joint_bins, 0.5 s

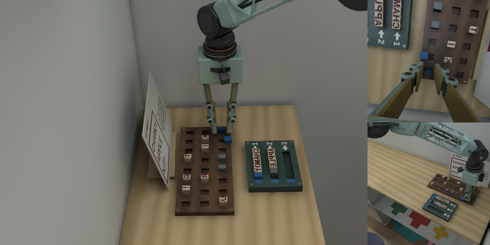R joints -41 56 69 0 56 41, 759 642 934, -1 0 -100, 0 100 0, 29. Torso joints 144. Base. Camera -440 648 1850, 80 7 -60, 4 -100 -6

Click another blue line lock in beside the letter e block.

128 129 128 128 127 128 16 128 128 128 128
